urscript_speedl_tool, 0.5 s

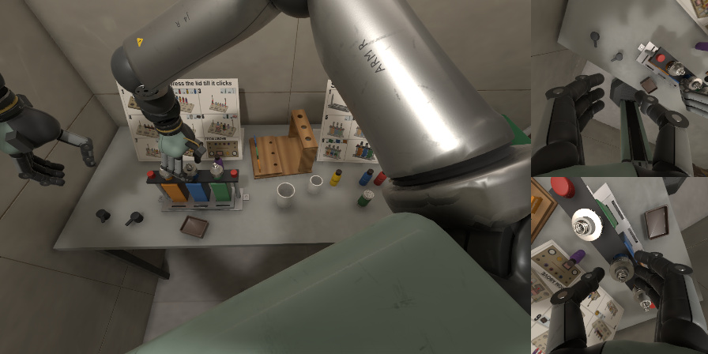R -218 482 373, 1 100 0, -48 0 -88, 43, tips 0 -31 145, 23 29 146, 0 29 147, -23 29 147. L -423 366 281, 0 100 1, 87 0 49, 44, tips 0 32 145, 23 -30 147, 0 -30 147, -23 -30 147. Base. Head -26 55. Camera 667, 0 82 57, 100 0 0

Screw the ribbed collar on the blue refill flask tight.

speedl(in_tool([-0.002, 0.002, 0.001, -0.01, -0.01, -2.06]), a=5) # right
rq_move(169) # right
set_thumb([0.000, 0.000, 0.000]) # right
set_index([0.000, 0.000, 0.000]) # right
set_middle([0.000, 0.000, 0.000]) # right
set_ring([0.000, 0.000, 0.000]) # right
speedl(in_tool([0.000, 0.000, 0.000, 0.00, 0.00, 0.00]), a=5) # left
rq_move(167) # left
set_thumb([0.000, 0.000, 0.000]) # left
set_index([0.000, 0.000, 0.000]) # left
set_middle([0.000, 0.000, 0.000]) # left
set_ring([0.000, 0.000, 0.000]) # left
set_base([0.000, 0.000, 0.000])
set_head([0.00, 0.00])
